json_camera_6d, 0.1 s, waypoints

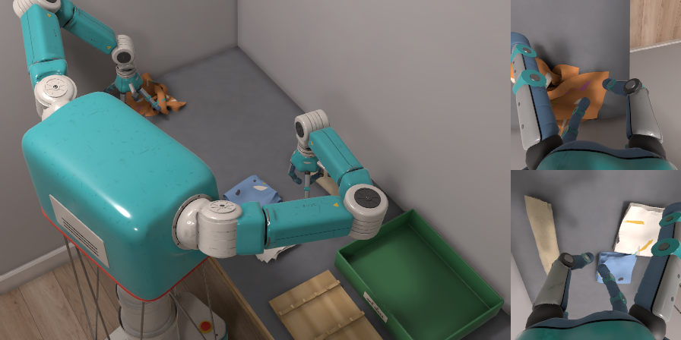R 134 29 1744, -3 65 76, -100 -3 -1, 12, tips 0 -13 123, 96 0 108, 0 13 123, -95 0 109. L -395 -217 2061, -1 65 76, -39 70 -60, 30, tips 0 22 123, 96 0 109, 0 -22 123, -97 0 108. Base. Camera 1484, 2 -65 -76
{"right": {"position": [0.134, 0.029, 1.744], "rotation": [-0.020, 0.761, -0.648, -0.999, -0.035, -0.009], "gripper": 0.012, "thumb": [0.000, -0.013, 0.123], "index": [0.096, 0.000, 0.108], "middle": [0.000, 0.013, 0.123], "ring": [-0.095, 0.000, 0.109]}, "left": {"position": [-0.395, -0.217, 2.061], "rotation": [0.921, 0.303, -0.244, -0.389, 0.700, -0.599], "gripper": 0.030, "thumb": [0.000, 0.022, 0.123], "index": [0.096, 0.000, 0.109], "middle": [0.000, -0.022, 0.123], "ring": [-0.097, 0.000, 0.108]}, "base": [0.000, 0.000, 0.000]}

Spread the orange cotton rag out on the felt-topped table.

{"right": {"position": [0.134, 0.029, 1.743], "rotation": [-0.020, 0.761, -0.648, -0.999, -0.035, -0.010], "gripper": 0.013, "thumb": [0.000, -0.013, 0.123], "index": [0.095, 0.000, 0.109], "middle": [0.000, 0.012, 0.122], "ring": [-0.097, 0.000, 0.109]}, "left": {"position": [-0.397, -0.209, 2.072], "rotation": [0.917, 0.310, -0.252, -0.399, 0.692, -0.601], "gripper": 0.030, "thumb": [0.000, 0.022, 0.123], "index": [0.096, 0.000, 0.108], "middle": [0.000, -0.022, 0.123], "ring": [-0.096, 0.000, 0.109]}, "base": [0.000, 0.000, 0.000]}
